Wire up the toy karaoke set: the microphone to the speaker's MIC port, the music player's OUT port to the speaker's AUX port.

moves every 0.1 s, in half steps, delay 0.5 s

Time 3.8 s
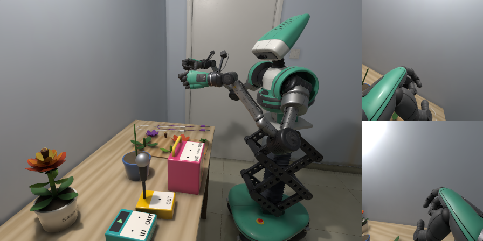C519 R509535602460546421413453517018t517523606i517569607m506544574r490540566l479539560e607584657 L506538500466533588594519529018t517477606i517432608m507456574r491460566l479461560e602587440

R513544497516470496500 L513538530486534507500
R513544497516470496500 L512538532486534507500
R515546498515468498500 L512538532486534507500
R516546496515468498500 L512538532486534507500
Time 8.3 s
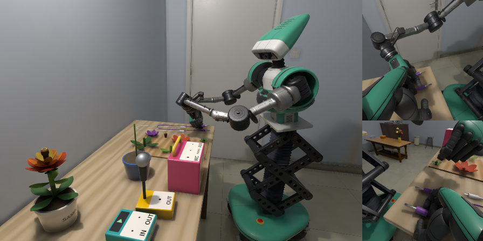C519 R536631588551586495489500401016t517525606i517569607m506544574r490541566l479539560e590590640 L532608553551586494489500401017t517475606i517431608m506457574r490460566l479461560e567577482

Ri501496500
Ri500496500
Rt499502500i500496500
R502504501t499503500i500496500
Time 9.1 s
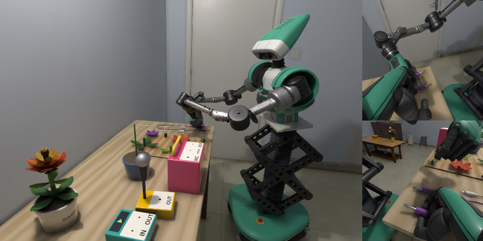C519 R536631588551586491482500402008t518530606i518562607m506544574r490541566l479539560e592590642 L532608553551586494489500401017t517475606i517431608m506457574r490460566l479461560e567577482

R502478507500502500500t501509495i502490495m500500497r500500497l500500497 L497502503
R502452515501502504500t502515492i503485492l501500497 L496504507
R504432524504500518500t501513494i502488494m500500497r500500497 L496510514500498500500
R507422529504500530500t500507497i501493497m500500497r500500497l501501497 L495516517
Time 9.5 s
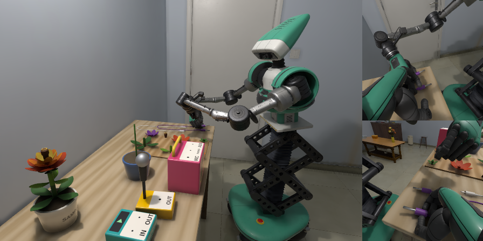C519 R536631588550586491482500402004t518532606i518559608m506543574r490541566l479539560e592590642 L532608553551586494489500401017t517475606i517431608m506457574r490460566l479461560e567577482

R508420533507500535500t500508497m500500497r500500497 L497518520500498500500
R507424535507500535500t501509496i500491495m500500497r500500497 L498516522
R505432535504500530500t501511494i502489493m500500497r500500497l500500498e531464546 L501516521499498502500
R503440534503500526500t502513493i503487493m500500497l500500498 L502514517
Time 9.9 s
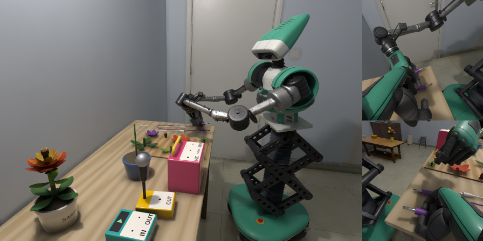C519 R537624590548587491481500402001t518534605i518558607m506544571r490540564l479539557e595588646 L531608554551586495489500401017t517475606i517431608m506457574r490460566l479461560e567577484

R503452528504500518500t501512493i502488493m500500497r500501497l500500498 L501512511
R503466519502500509500t501507496i502492496m500500497l500501498 L502508509
R501482511t501506497i502493496m500501498
R499494504m500501498r499501499 L499500502
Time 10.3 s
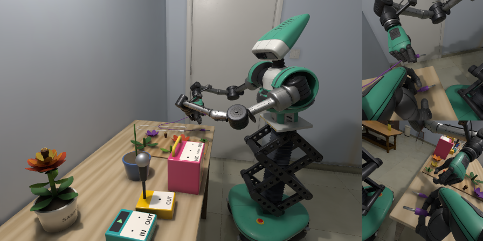C519 R537608597523597496481501402002t517534606i518558607m506544568r490540560l479540554e602581657 L531612558552585495491500400017t517475606i517431608m506457574r490460566l479461560e567578487

Rt500506497m500501499l500501499
hold
Rr500501499
hold
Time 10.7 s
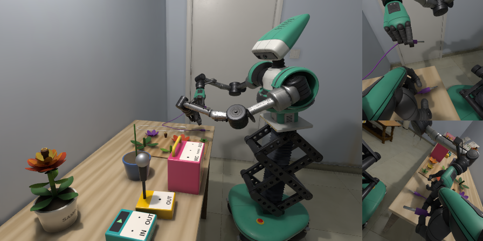C519 R538599603512599498481500402001t518534606i519558607m507544564r490541557l479541552e605577661 L531615561551586495491500400017t517475606i517431608m506457574r490460566l479461560e567578489

L501504502
L509520513500498500500
L515538523
L516552525500498500500
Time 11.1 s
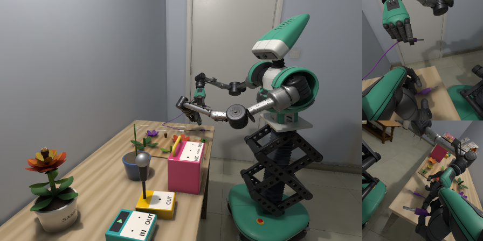C519 R537599603512599498481500402002t517534606i519558607m506545563r490542556l478542551e605577661 L531615561551586495491500400017t517475606i517431608m506457574r490460566l479461560e567578489

L514556525
L509546519
L507534514
L504522509
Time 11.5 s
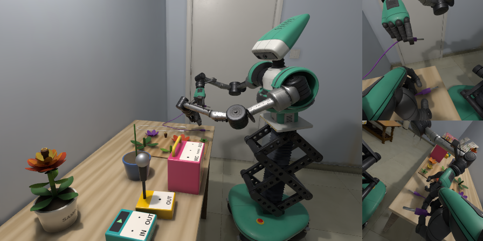C519 R537599603512599498481500402002t517534606i519558607m506545563r490543556l478542550e605577661 L532618563551586496492500400017t517475606i517431608m506457574r490460566l479461560e568580490

L501514504
hold
L502502501
hold
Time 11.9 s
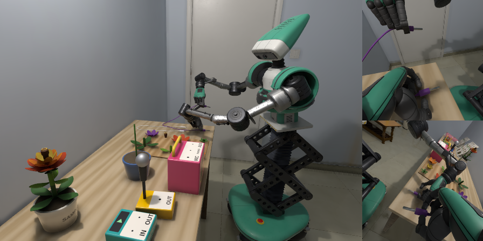C519 R537599603512599498481500402002t517534606i519558607m506545563r490543556l478542550e605577661 L535628567551586496492500400017t517475606i517431608m506457574r490460566l479461560e570583494

hold
hold
L502502501t500497500i500503500
L502504501t500495500i500505500
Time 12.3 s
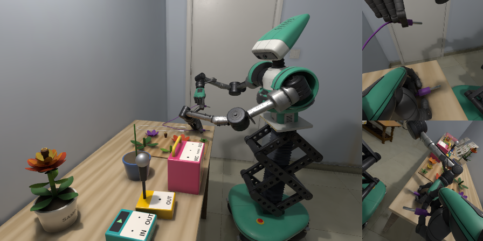C519 R537599603512599498481500402002t517534606i520558607m506545563r490543556l478542550e605577661 L535631568551586496493500400017t517475606i517431608m506457574r490460566l479461560e570583495

L502504501t501495500
Li501505500
L502502501i500505500
Lt500499500i501505500
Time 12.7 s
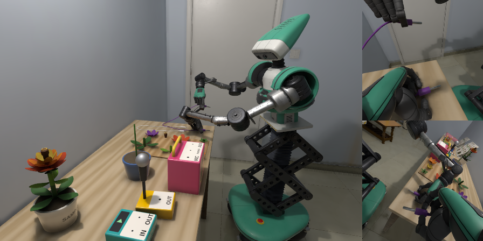C519 R537599603512599498481500402002t517534606i519558607m506545563r490543556l478542550e605577661 L535631568551586496493500400017t517475606i517431608m506457574r490460566l479461560e570584495

Lt500498500i501505500
Lt500497500i501505500
Lt499496500i500503500
R500498500 Lt499498499i500502499
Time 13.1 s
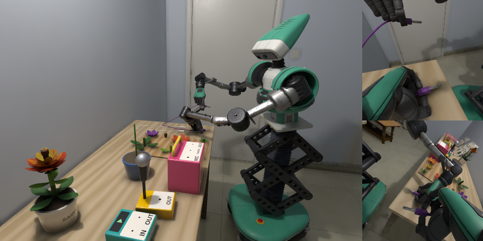C519 R537599603512599498481500402002t517534606i519558607m506545563r490543556l478542550e605577661 L535632568551586496493500400008t518470606i518437608m506457574r490460566l479461560e570584495

R500496500 L501498498t500494497i501507496m500500498r500500498l500499498
R498486499501498504500 L498484499t501488494i502512493m500500497r500500497l501500497
R496474501500498508500 L496462501t501485492i503515491m500500497r500500497l501499497
R496462501499498510500 L492440500501500502500t501489495i502511494m500500497r500500497l501499497
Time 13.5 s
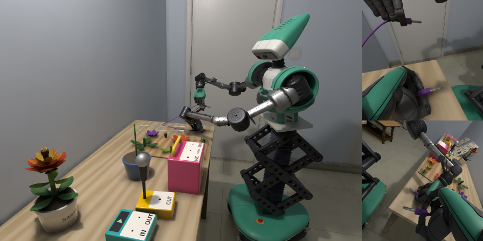C519 R537599603512599498481500402002t517534606i519558607m506545563r490543556l478542550e605577661 L535632569551586496493500400004t518468607i519441608m506457574r490460566l479461560e570584495

R494456500501496513500 L490424497502500507500t501493497i502508496m500500497r500500497e485476477
R492448500502496517500 L488406497502500517500m500500497r500500497l500500498
R490444497501496519500 L489394495503502528500m500500497r500500497l500500498
R490440497500494523500 L488394491503502534500t500492496i501509495m500500497l500500498
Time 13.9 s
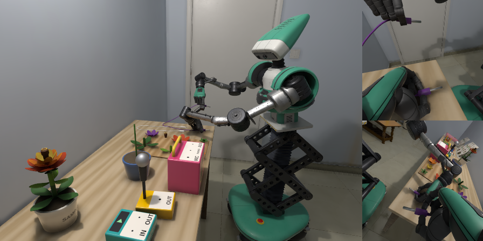C519 R537597603510599498481500402002t517534606i519558607m506545563r490543556l478542550e604576661 L535630569551586496493500400002t518467606i518443608m506457571r490460564l479461558e570583494

R490440497499494527500 L489398487505500536500t500490495i501511494m500500497r500499497l500499498
R488442497499494527500 L488406484504500538500t501488494i502513493m500500497l500499498
R488442497501494527500 L488414482504502538500t501486493i503514492m500499498
R489444495501494527500 L489418480504502538500t502485491i504515490r500499499l500499499
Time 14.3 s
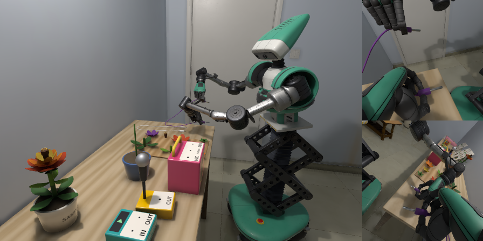C519 R535587603500600499484499401002t517534606i520558607m506545563r490543556l478542550e603574661 L532612568543590497492500400002t518467606i519442608m506456568r490460560l479460555e567578488

R489448495501494527500 L488422476504502538500t502483490i504517489m500499499l500499499e495468464
R488448492499494527500 L487426472504502538500t501485492i503515491r500499499e498468462
R488448492499494527500 L488428468505502536500t501487493i503514492r499499499
R488450492501494527500 L487432465505502536500t501492496i502510495m500499499l500500499
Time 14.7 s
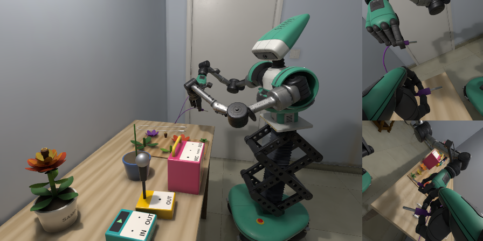C519 R532574602480598499489496401002t517534606i520558607m506545563r490543556l478542550e601571662 L528591566515599500492501400002t518466606i518443608m506456564r490459557l478459552e565572480

R488452492501492527500 L486434461504502538500t500493497i501508496r500499499
R486450492501492527500 L483434454504502538500
R484448491499494527500 L482434450504502538500i502509495r500499500l501500500
R482446489499494527500 L482436443504500538500
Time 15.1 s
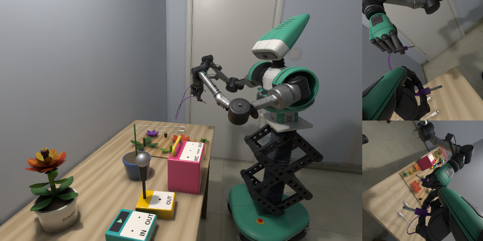C519 R528562601461592498494495400002t517534606i520558607m506545563r490543556l478542550e599569662 L524574560486599503490502401002t518466606i519443608m506455563r490458556l478458551e564565472

R482446489501494527500 L482436437502500538500
R480446488501494527500 L478436428502502538500
R480444488501494527500 L476438421505502536500
R477440486501494527500 L475442415503500534500
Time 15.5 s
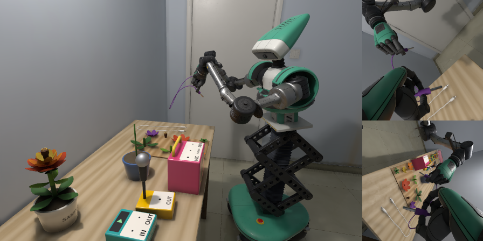C519 R525551600444582496501496400002t517534606i520558607m506545563r490543556l478542550e597568661 L520559551459591507488502401003t518466606i518442608m506454562r490457555l478458550e567562463

R476438483499494527500 L475444408502500532500
R476442483500494525500 L476448406503502526500
R477446486501496521500 L476454406504502524500
R478452488500498516500 L477462415501500519500
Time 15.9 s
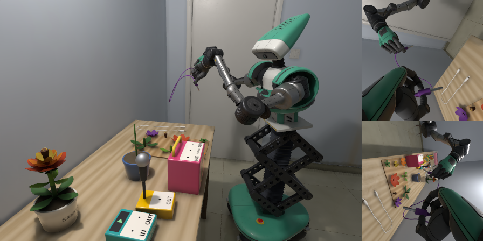C519 R520539597429570493506497400002t517534606i520558607m506545563r490543556l478542550e592566658 L514545537435575510486501401003t517466606i519442608m506454562r490457556l478458550e572560452

R482458489501498513500 L480468426501500513500t501492496i501510494m500501501
R486466490499498510500 L486476444500500508500i501509495e520492479
R488472492500498508500 L491484458500500506500
R493484496 L494490476501498504500t502493496
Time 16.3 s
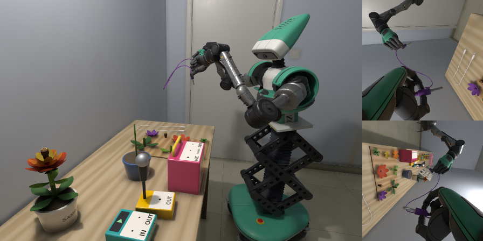C519 R514525594417555490511499401002t517534606i520558607m506545563r490543556l478542550e585562654 L508532517420559513485501401003t517466606i519442608m506454562r490457556l478458550e580560442

hold
hold
hold
hold
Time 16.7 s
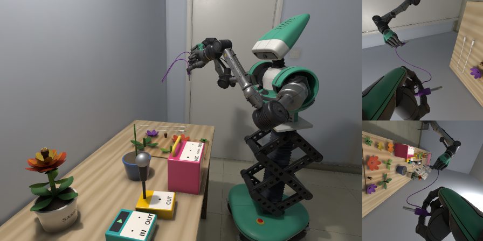C519 R510517591413548489512500401002t517534606i520558607m506545563r490543556l478542550e581559651 L504526503415551513484500401003t518466606i518442608m506455563r490457556l478458550e584559437

hold
hold
hold
hold
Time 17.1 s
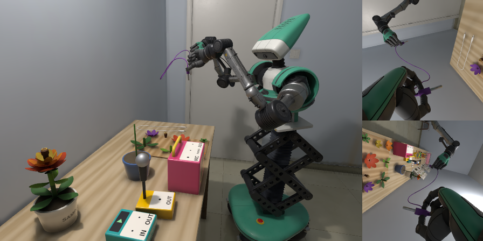C519 R510515591412547489513500401002t517534606i520558607m506545563r490543556l478542550e581559651 L504525501414550513485500401003t519466606i519442608m506455563r490457556l478458550e585559437

hold
hold
Lt500493497
hold
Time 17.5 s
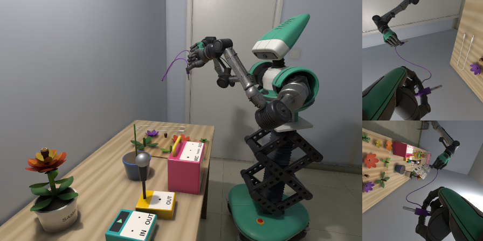C519 R510515591412547489513500401002t517534606i520558607m506545563r490543556l478542550e581559651 L504525501414550513485500401003t519466606i519442608m506455563r490457556l478458550e585559437

hold
hold
hold
hold
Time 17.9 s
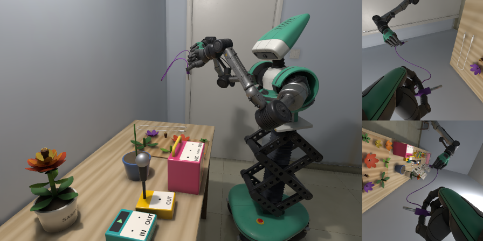C519 R510515591412547489513500401002t517534606i520558607m506545563r490543556l478542550e581559651 L504525501414550513485500401003t519466606i519442608m506455563r490457556l478458550e585559437

hold
hold
B500502500
B500508500
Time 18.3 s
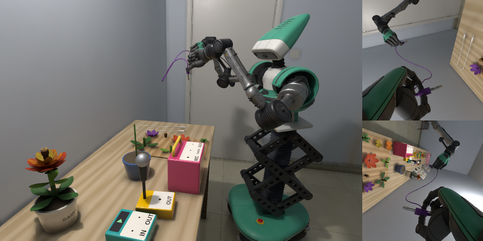C519 R510515591412547489513500401002t517534606i520558607m506545563r490543556l478542550e581559651 L504525501414550513485500401003t519466606i519442608m506455563r490457556l478458550e585559437

B500517500
R500498492 B500525500
B499532500
B499539500
B499546500
B499551500
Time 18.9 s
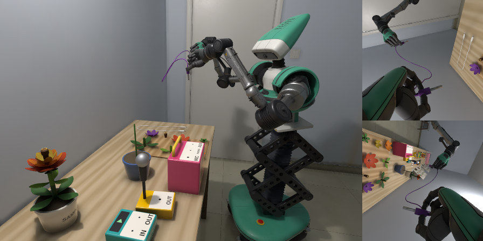C519 R510516589412547488513499401002t517534606i520558607m506545563r490543556l478542550e581559647 L504525498414550513485500401003t519466606i519442608m506455563r490457556l478458550e585559433

B499556500
B499559500
B499562500
B499563500
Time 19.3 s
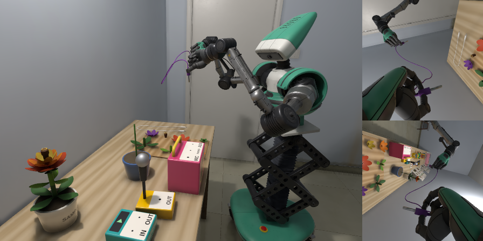C519 R510516571412547488513500401002t517534606i520558607m506545563r490543556l478542550e581559631 L504525481414550513485500401003t519466606i519442608m506455563r490457556l478458550e585559417

B499563500
B499561500
B499559500
B499555500
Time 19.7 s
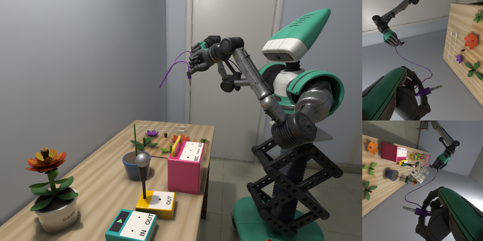C519 R510516546412547489513500401002t517534606i520558607m506545563r490543556l478542550e581559606 L504525455414550513485500401003t519466606i519442608m506455563r490457556l478458550e585559392

B499551500
Lt499493497i502509494 B499546500
B500540500
B500532501
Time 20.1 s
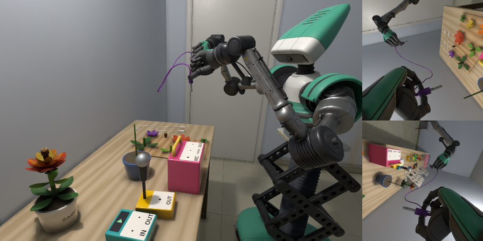C519 R510515519412547489513500401002t517534606i520558607m506545563r490543556l478542550e581559579 L504525428414550513485500401003t519466606i519442608m506455563r490457556l478458550e585559365

B500524501
B499516500
B500508499
hold
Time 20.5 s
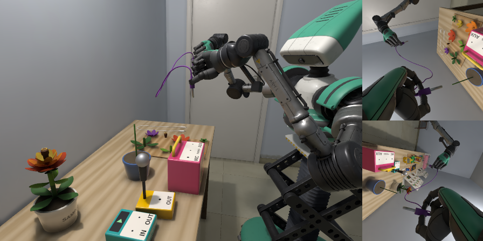C519 R511515498412547489513500401002t517534606i520558607m506545563r490543556l478542550e582559559 L505525408414550513485501401003t518467606i519442608m506455563r490457556l478458550e586559345

hold
hold
hold
hold
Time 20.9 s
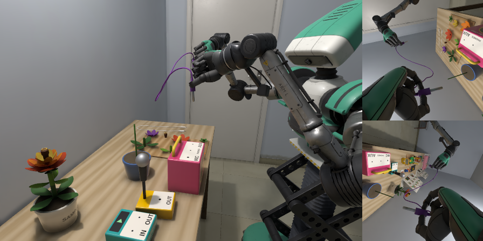C519 R511515491412547489513500401002t517534606i520558607m506545563r490543556l478542550e582559551 L505525400414550513485501401003t517467606i519443608m506455563r490457556l478458550e586559337

hold
hold
hold
hold
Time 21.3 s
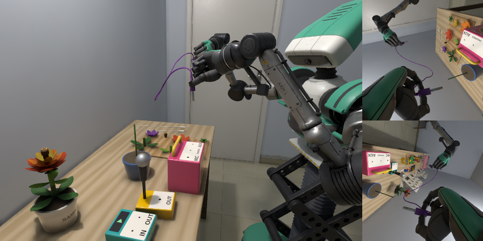C519 R510516491412547489513500401002t517534606i520558607m506545563r490543556l478542550e582559551 L504525401414550513485500401003t517467606i519443608m506455563r490457556l478458550e586559337

hold
R503500482 L502528499
R504502462 L502558499
R506504446500502500500 L500586494
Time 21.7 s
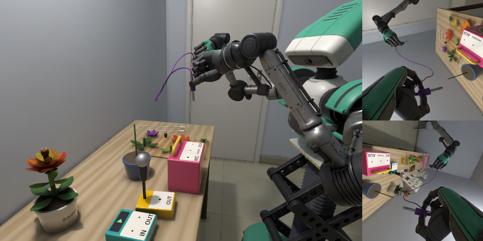C519 R510516491412547489513500401002t517534606i520558607m506545563r490543556l478542550e582559551 L504525401414550513485500401003t517467606i519443608m506455563r490457556l478458550e586559337

R508504438 L494602490
R508504432500502500500 L489610489t502493496i501509495
R509506430500504500500 L482610489
R509506428 L476608487499502502500
R509506428499502502500 L471606486
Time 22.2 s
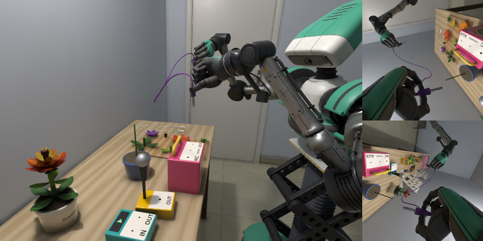C519 R511516486412547489513500401002t517534606i520558607m506545563r490543556l478542550e579558549 L505534401414550513485500401003t517467606i519443608m506455563r490457556l478458550e591565335

R509504428499504502500 L463604484
R509506430 L457602484
R508506434500502500500 L449598488
R508506440500502500500 L444592491t500491496i501510495
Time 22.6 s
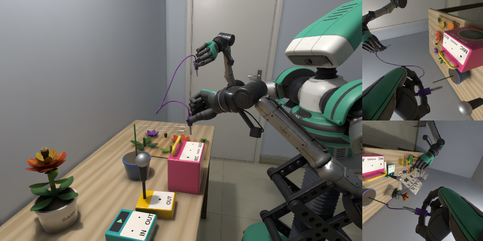C519 R512517472412547491510500400002t517534606i520558607m506545563r490543556l478542550e574557543 L502558399414550513485500401003t519467606i519443608m506455563r490457556l478458550e600574333

R507502450 L445578496499500502500t500489495i502512494
R505502458 L449560499t501487493i503513492
R505502466 L456540503t501485492i503514491
R505502474 L466524503500500500500t502484491i504516490
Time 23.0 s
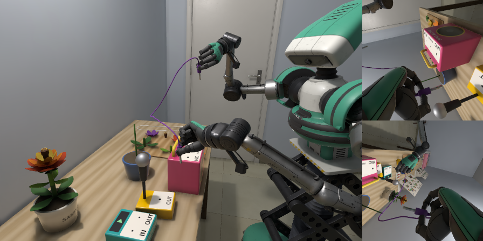C519 R514519456412547493508500400002t517534606i520558607m506545563r490543556l478542550e569555535 L493580395414549514484500401003t519467606i519443608m506455563r490457556l478458550e601582338

R504500485 L482510504t502483491
Lt501485492i503515491
Lt501487493i503513492m500500499
Lt501491496i502509495m500499499
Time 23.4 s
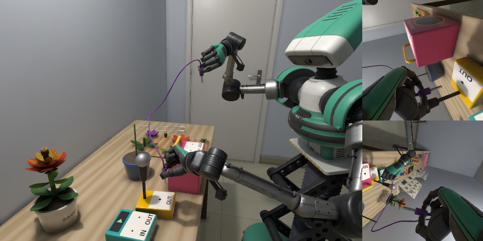C519 R515520445412547494507500400002t517534606i520558607m506545563r490543556l478542550e566553529 L482596395414549514483500401002t518466606i518443608m506455563r490457556l478458550e595587346

Lt501493497i502508496
R500500500500502500500
L501498498
hold
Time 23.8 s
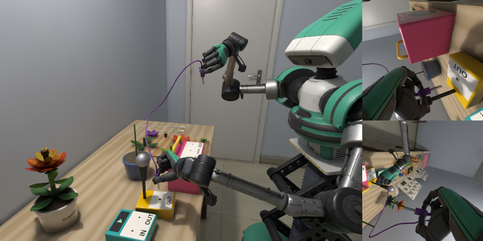C519 R515520443412547494507500400002t517534606i520558607m506545563r490543556l478542550e565553527 L478599395414549515483500401002t518466606i519443608m506455563r490457556l478458550e594587347

L501498498
hold
hold
L500498500
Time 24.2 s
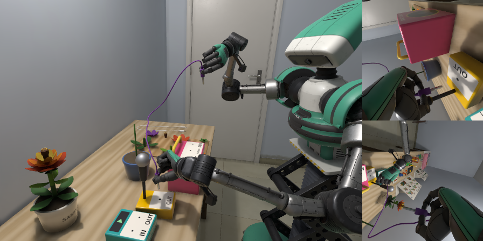C519 R515520443412547494506500400002t517534606i520558607m506545563r490543556l478542550e565553527 L478599395414549514483500401003t518467606i519442608m506454562r490457556l478458550e594587347

hold
hold
hold
hold
L501514502501500502500
